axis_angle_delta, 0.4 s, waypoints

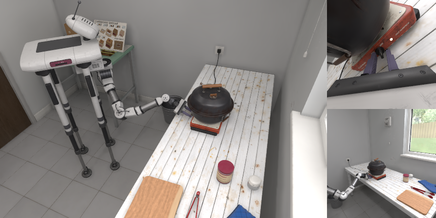R 766 -518 34, 66 -62 -43, -75 -46 -48, 26. Base. Camera 191 -1683 1118, 23 75 -62, 94 -33 -4

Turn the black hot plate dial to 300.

position: -2.1 2.0 1.9; rotation: 0.72 0.66 -0.22 0.1
base: 0.0 0.0 0.0
